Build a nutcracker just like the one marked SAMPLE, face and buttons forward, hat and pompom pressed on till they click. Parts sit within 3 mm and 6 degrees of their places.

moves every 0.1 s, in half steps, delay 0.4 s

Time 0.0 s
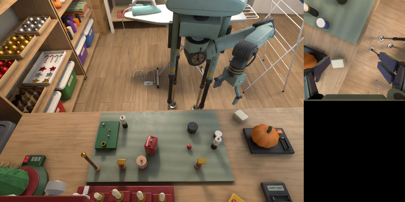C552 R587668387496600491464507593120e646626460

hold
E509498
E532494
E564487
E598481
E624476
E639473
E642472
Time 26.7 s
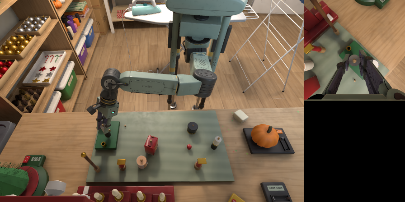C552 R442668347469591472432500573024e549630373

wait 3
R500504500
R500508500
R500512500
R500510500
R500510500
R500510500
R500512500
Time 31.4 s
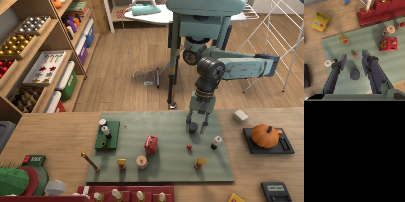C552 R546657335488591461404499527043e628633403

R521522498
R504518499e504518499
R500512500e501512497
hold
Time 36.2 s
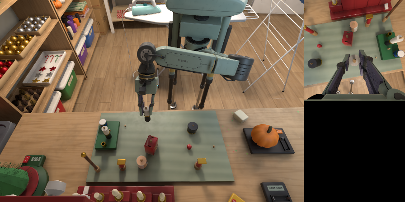C552 R484653358493592461402501520024e573616379

R396540487
R419552489
R451552491497502502500
R480544494
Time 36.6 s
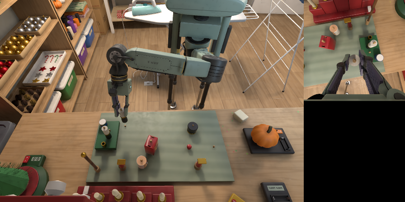C552 R460654357493592461402501521024e553616378

R498530497
R503514498
R502506499
hold
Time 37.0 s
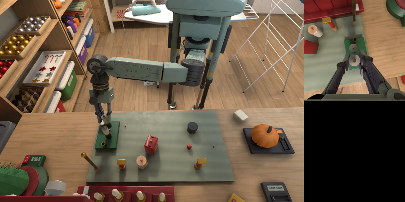C552 R443664356492592461402501521024e537621379

hold
hold
hold
hold
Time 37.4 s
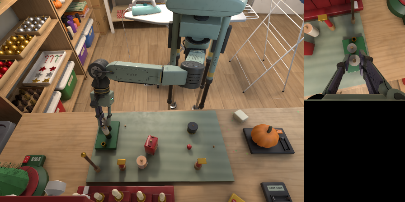C552 R442668355491591460402500522024e537623378

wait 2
R502502499
R502504499
R500508500
R500510500
R500512500
R500512500
R500512500
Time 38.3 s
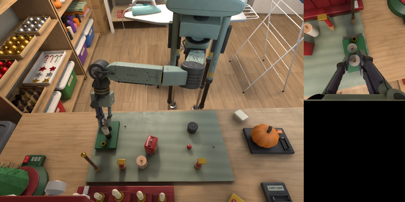C552 R442669355491591460402500522024e537623378

R500512500
R500510500
R502508499
hold
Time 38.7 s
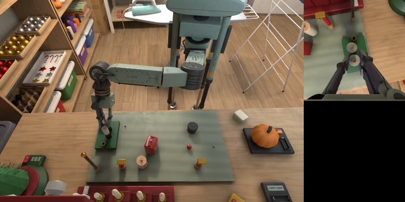C552 R442671355491591461402500522024e538624378

hold
hold
R500502500502500499510
hold
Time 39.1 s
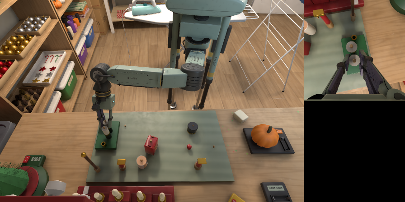C552 R442673355491591461402500522024e538625377

hold
hold
hold
hold
hold
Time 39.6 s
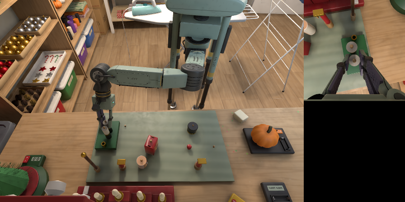C552 R442673355491592461402500522024e538625377

hold
hold
hold
R500484500
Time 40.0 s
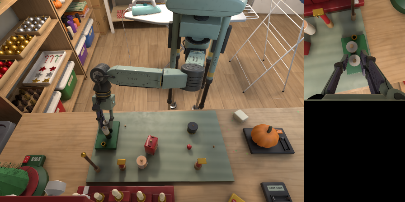C552 R442673355491592461402500522034e538625377

R500466500
R500442500
R503430501498500501500
R509436496497492502500
R522450490494480506540e511482505
R539468479490464514500e527506490
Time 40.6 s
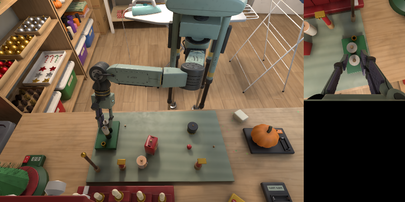C552 R442670355491592461402500522034e538624378

R555480471486452519500e543508486
R571490465490444514500e542498491
R581494463497438507500
R585502461502436503500
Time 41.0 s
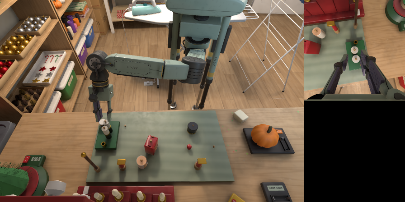C552 R445657354492591459401498516035e538618380

R583508462503436505500
R583512462503436505500
R584514464504434502500e522494500
R582518465507436500500e516498499
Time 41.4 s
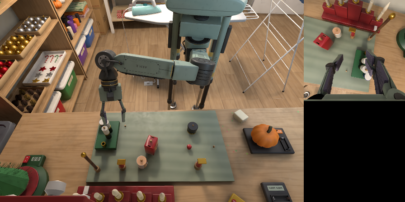C552 R461653347504587451405488471071e548618378

R577520468511440498500
R566524473516448492500
R552528478518458488500e483512497
R532528486513472491500e486508497
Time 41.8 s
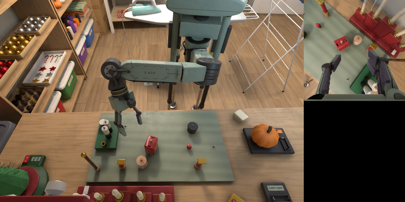C552 R477656339520589458426486434074e553618378

R516526495505484497500
R506520498
R502514499
hold
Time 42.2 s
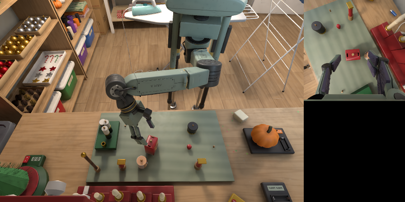C552 R492662333538590481459499409074e552620376

hold
hold
R500516500
R501534502500502500500
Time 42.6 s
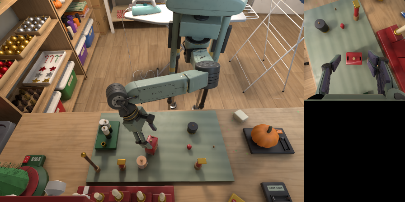C552 R493665333540590484463500407074e552621376

R503550501
R500558500
R500556500
R500542500
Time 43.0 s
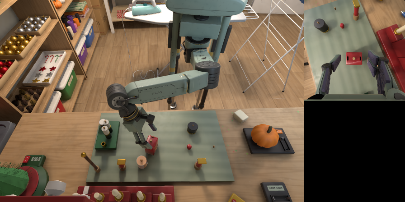C552 R493666333540590484463500407074e553622375

R500524500
R500512500
R500504500
hold
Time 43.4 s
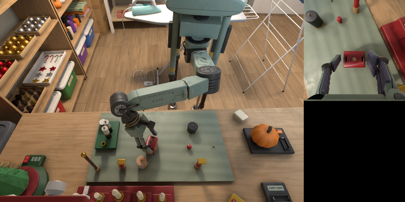C552 R494678333540590484462500407074e554627374

R500500500
R500500500500500500470
hold
hold
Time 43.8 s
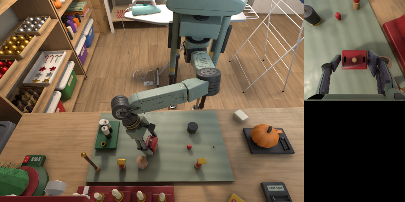C552 R494681333540590484462500407074e555628373

hold
hold
hold
hold
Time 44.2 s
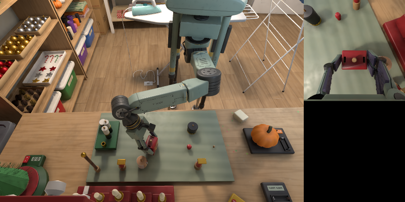C552 R494681333540590484462500407060e555628373

hold
hold
hold
R500488500500504500500
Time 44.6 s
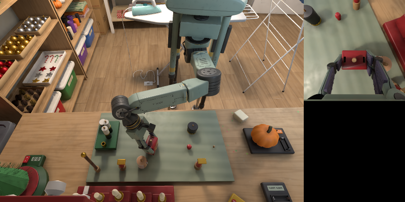C552 R494681333540590484462500407057e555628373

R498474501500512500500
R491462504500528500500
R482458505500546500500
R475460509500558500500
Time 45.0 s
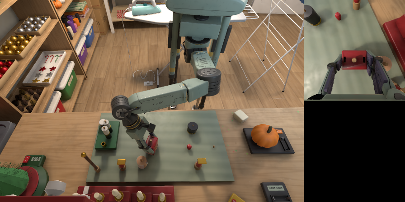C552 R494681333540590484462500408057e555628373

R472460509500564500500
R471462510500566500500
R469466511500566500500
R469470511500566500500
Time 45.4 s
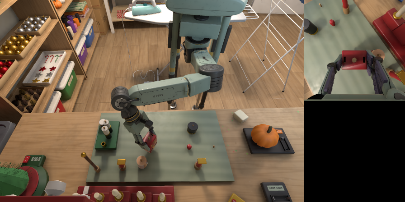C552 R490673334533590472435500424057e557623375

R469470511500566500500
R467468512500566500500
R467470512500566500500
R468472514500568500500e526516495
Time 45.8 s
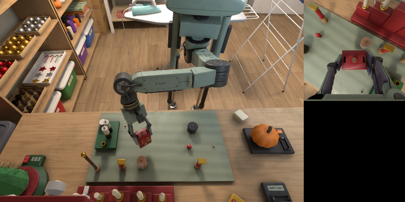C552 R485666336518590461409500458057e561620376

R468474514501568502500
R467474512501566502500
R466474513500566500500
R467474515500566500500
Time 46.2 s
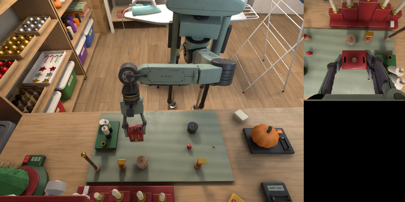C552 R478660338498590457400501505057e567619377

R468476514500566500500
R468478514500566500500
R467478515500566500500
R467478515500568500500
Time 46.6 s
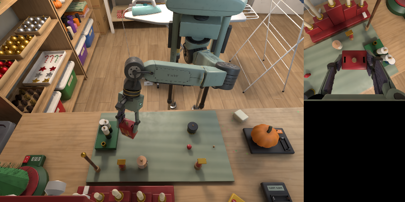C552 R470654341478591464415500552057e570623375

R467480515498566501500
R469484515498562501500
R471488514500556500500
R478494510500544500500
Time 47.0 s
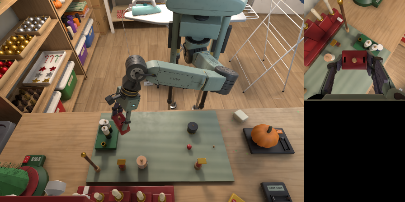C552 R463649344464591479450500586057e569628373

R486502507500530500500
R493504504498516501500
hold
R500500500500502500500
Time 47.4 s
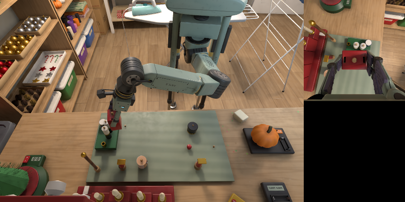C552 R457646347458591497492500600057e562631372

hold
hold
hold
hold
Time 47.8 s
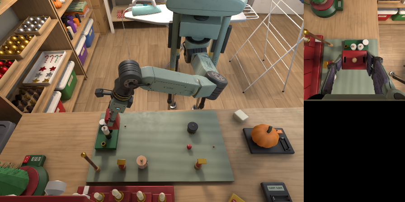C552 R456647348457590501502500600057e559633371

R500500500
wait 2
R486496504
R469494508
R449496514
R439500516
R451508513
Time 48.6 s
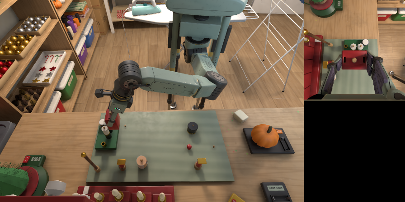C552 R456647348457590501503500600057e559633371

R473516506
R491514501
R497508499
R500502500
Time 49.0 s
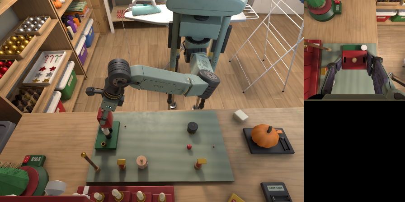C552 R446647351458591501503500600057e550631373

R500502500
hold
hold
hold
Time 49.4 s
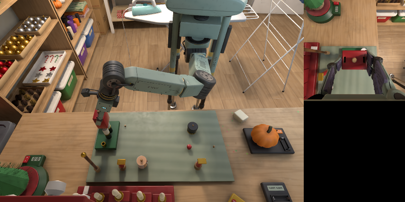C552 R443649351457590501502500600057e548632373

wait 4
R501502502
R501506502
R500510500
R500510500
R500510500
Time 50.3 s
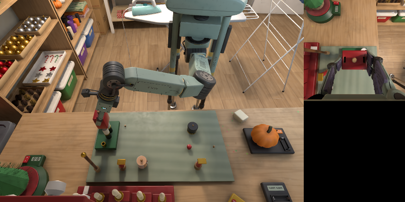C552 R442650351457590501503500600057e548632373

R500510500
R500510500
R500510500
R500508500
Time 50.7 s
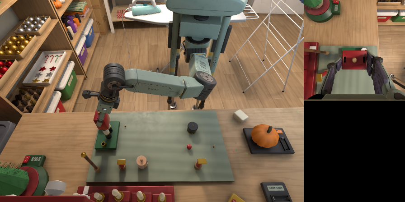C552 R443652351457590501503500600057e548633372

hold
hold
R500502500500500500510
R500502500500500500508
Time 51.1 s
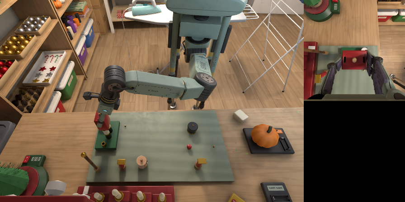C552 R442654351457590501503500600057e549635372

hold
hold
hold
hold
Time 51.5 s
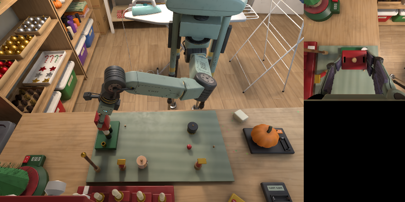C552 R442654351457590501503500600062e549635372

R500486500
R502468499e491492504
R504452499e486480507
R509448496
R531458485
R555476471499500498473
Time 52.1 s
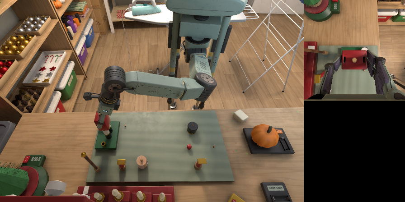C552 R442654351457590501502500600065e549634372

R575502451501500497500
R580526436501502497500
R563546421
R539556410501500497500
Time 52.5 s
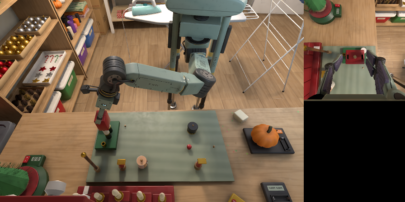C552 R445644350457590501503500600065e548630373

R511562404499500496500
R489564404
R478562416
R476556434
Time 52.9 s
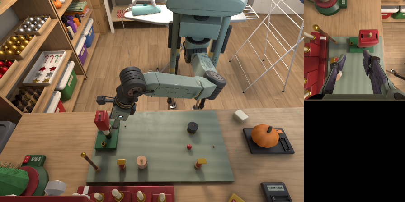C552 R462649335459591502503500600040e558635371

R484546461
R491534482
R496520493
R499510498499500498500
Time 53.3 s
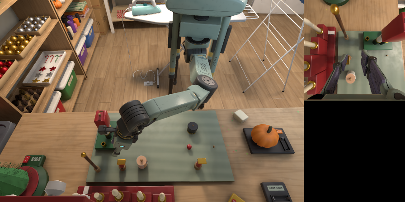C552 R460663316460592502504499600038e545638371

R500504500
hold
hold
R503514501500498500500
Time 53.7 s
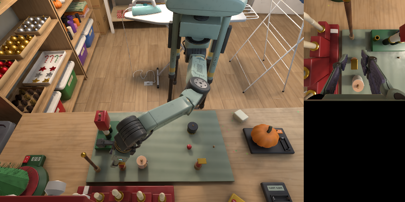C552 R458669312460592502504500600038e544641371

R504528502500496500500
R504534499
R500530500
R500520500
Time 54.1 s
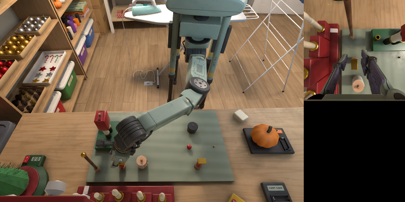C552 R458669312461592501504500600038e544641371

R500510500
hold
R500502500
R500502500500500500471
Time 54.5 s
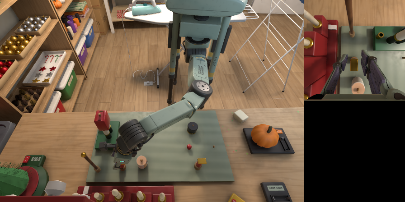C552 R459675312461592501502500600038e547644370

R500500500
hold
hold
hold
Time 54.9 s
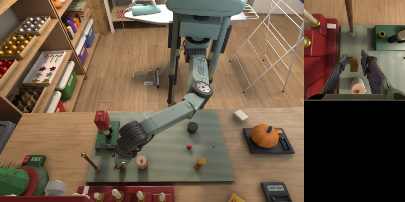C552 R459677312461592501502500600038e547645370

hold
hold
hold
hold
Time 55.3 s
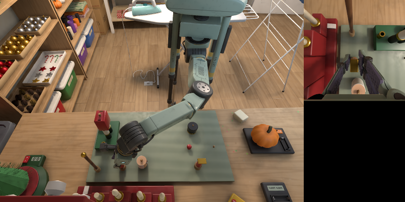C552 R459677312461592501502500600021e547645370

hold
hold
hold
R500488500
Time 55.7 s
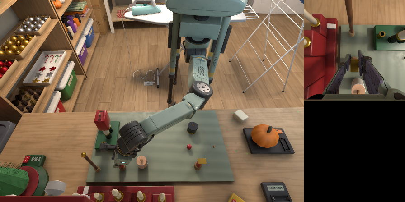C552 R459677312461592501502500600020e547645370

R500474500
R498460501
R498452501500496500500
R494450506500482500500
R488448510498464501500
